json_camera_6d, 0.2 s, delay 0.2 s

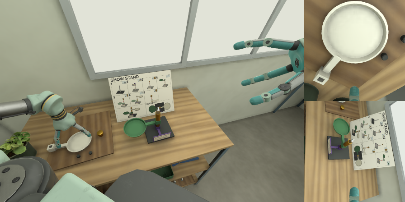R 254 -67 321, -80 22 56, 19 -79 58, 142, tips 0 -82 147, 71 41 147, -71 41 147. L -422 180 658, 0 74 67, 100 4 -5, 142, tips 0 81 147, 71 -41 147, -71 -41 146. Base. Head 25 42. Camera 1519, 0 -74 -67
{"right": {"position": [0.254, -0.067, 0.321], "rotation": [-0.574, -0.568, -0.590, 0.189, -0.792, 0.580], "gripper": 0.142, "thumb": [0.000, -0.082, 0.147], "index": [0.071, 0.041, 0.147], "middle": [-0.071, 0.041, 0.147]}, "left": {"position": [-0.422, 0.180, 0.658], "rotation": [0.067, -0.672, 0.737, 0.998, 0.042, -0.052], "gripper": 0.142, "thumb": [0.000, 0.081, 0.147], "index": [0.071, -0.041, 0.147], "middle": [-0.071, -0.041, 0.146]}, "base": [0.000, 0.000, 0.000], "head": [0.437, 0.732]}

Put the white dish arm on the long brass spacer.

{"right": {"position": [0.253, -0.067, 0.321], "rotation": [-0.574, -0.568, -0.589, 0.189, -0.793, 0.580], "gripper": 0.142, "thumb": [0.000, -0.082, 0.147], "index": [0.071, 0.041, 0.147], "middle": [-0.071, 0.041, 0.147]}, "left": {"position": [-0.422, 0.197, 0.674], "rotation": [0.066, -0.672, 0.737, 0.998, 0.042, -0.051], "gripper": 0.142, "thumb": [0.000, 0.081, 0.147], "index": [0.070, -0.040, 0.146], "middle": [-0.070, -0.041, 0.146]}, "base": [0.000, 0.000, 0.000], "head": [0.440, 0.731]}
